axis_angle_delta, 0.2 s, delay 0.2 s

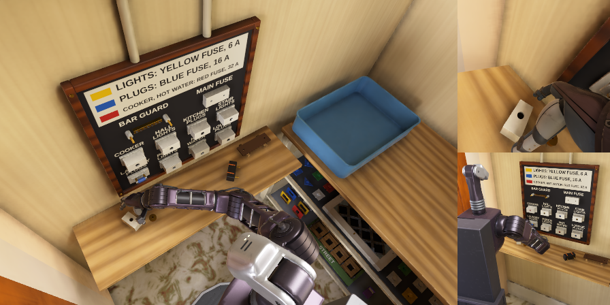R 559 -6 856, -3 25 -97, 99 12 1, 81, tips 13 -10 103, 20 89 104, 6 90 105, -8 34 56, -18 33 50. Base. Camera 95 136 1906, 31 -46 -83, -76 -65 8

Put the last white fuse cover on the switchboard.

position: 0.0 0.0 -0.5; rotation: 0.34 0.94 -0.11 0.4; thumb: 0.0 0.0 0.0; index: 0.1 0.0 0.0; middle: 0.0 0.1 0.0; ring: 0.0 0.0 0.0; little: 0.0 0.0 0.0
base: 0.0 0.0 0.0
